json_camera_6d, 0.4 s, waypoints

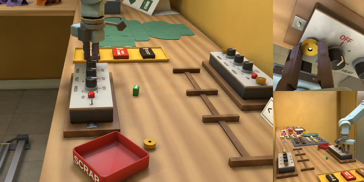R -122 -95 945, -3 90 43, 74 31 -60, 24. Camera 398, 3 -91 -42
{"arm": {"position": [-0.122, -0.095, 0.945], "rotation": [0.674, -0.300, 0.675, 0.738, 0.309, -0.600], "gripper": 0.024}}

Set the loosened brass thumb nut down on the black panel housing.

{"arm": {"position": [-0.120, -0.099, 0.955], "rotation": [-0.223, -0.421, 0.879, 0.974, -0.069, 0.214], "gripper": 0.014}}
